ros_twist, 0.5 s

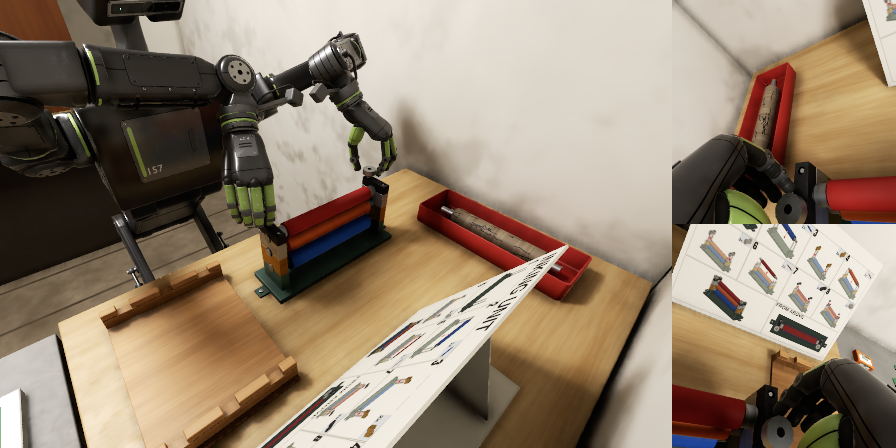R 430 37 986, 0 0 -100, 92 -38 0, 32, tips 14 23 124, 21 71 126, 3 71 125, -13 71 122, -28 73 109. L 432 306 990, -1 0 -100, -87 -49 1, 33, tips 16 -23 124, 21 -71 126, 4 -71 125, -12 -71 122, -27 -73 109. Base. Camera 867 -193 1321, -59 55 -60, 67 75 3

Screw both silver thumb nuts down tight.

right_twist: {linear: {x: 0.000, y: -0.007, z: 0.001}, angular: {x: 0.00, y: 0.01, z: 2.02}}
right_gripper: {position: 0.033}
right_thumb: {thumb_x: 0.002, thumb_y: 0.001, thumb_z: 0.000}
right_index: {index_x: 0.000, index_y: 0.000, index_z: 0.000}
right_middle: {middle_x: 0.000, middle_y: 0.000, middle_z: 0.000}
right_ring: {ring_x: 0.000, ring_y: 0.000, ring_z: 0.000}
right_little: {little_x: 0.000, little_y: 0.000, little_z: 0.000}
left_twist: {linear: {x: 0.005, y: -0.001, z: -0.001}, angular: {x: 0.03, y: 0.00, z: 2.03}}
left_gripper: {position: 0.032}
left_thumb: {thumb_x: -0.001, thumb_y: 0.000, thumb_z: 0.002}
left_index: {index_x: 0.000, index_y: 0.000, index_z: 0.000}
left_middle: {middle_x: 0.000, middle_y: 0.000, middle_z: 0.000}
left_ring: {ring_x: 0.000, ring_y: 0.000, ring_z: 0.000}
left_little: {little_x: 0.000, little_y: 0.000, little_z: 0.000}
cmd_vel: {linear: {x: 0.000, y: 0.000}, angular: {z: 0.000}}
